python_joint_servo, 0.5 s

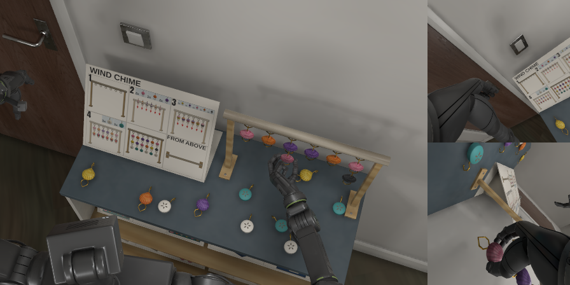R joints -2 69 -23 100 -142 -22 113, 550 -369 942, 99 -17 2, 17 99 -1, 34, tips 12 16 104, 20 63 105, 5 63 105, -9 36 47, -18 35 43. L joints -9 124 33 107 108 -66 36, 478 308 1237, 0 0 -100, -100 0 0, 81, tips 13 10 103, 18 -89 104, 3 -90 105, -11 -90 102, -24 -88 86. Torso joints 722. Base. Camera -169 -264 2455, 44 7 -90, 15 -99 0
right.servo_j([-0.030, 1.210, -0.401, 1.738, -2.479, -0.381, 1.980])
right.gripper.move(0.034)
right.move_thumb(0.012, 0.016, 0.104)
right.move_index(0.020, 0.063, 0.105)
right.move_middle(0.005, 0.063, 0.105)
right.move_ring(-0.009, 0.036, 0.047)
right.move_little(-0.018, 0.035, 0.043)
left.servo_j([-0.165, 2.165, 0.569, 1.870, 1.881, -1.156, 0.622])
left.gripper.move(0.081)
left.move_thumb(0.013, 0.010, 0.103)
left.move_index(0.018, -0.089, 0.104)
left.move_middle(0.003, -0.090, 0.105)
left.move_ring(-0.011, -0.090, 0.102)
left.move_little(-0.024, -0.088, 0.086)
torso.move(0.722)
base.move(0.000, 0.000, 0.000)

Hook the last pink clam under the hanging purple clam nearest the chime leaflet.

right.servo_j([-0.030, 1.203, -0.407, 1.733, -2.481, -0.384, 1.975])
right.gripper.move(0.020)
right.move_thumb(0.013, 0.027, 0.102)
right.move_index(0.019, 0.057, 0.104)
right.move_middle(0.005, 0.057, 0.103)
